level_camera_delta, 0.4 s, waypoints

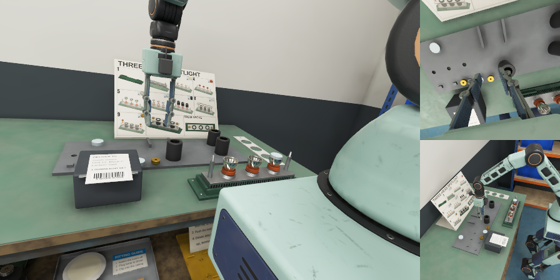R -128 162 589, 1 100 -1, 90 0 43, 44. Base. Camera 291, 5 33 94, 99 -15 0

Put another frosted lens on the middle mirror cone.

R335509521500500500500 B500500500
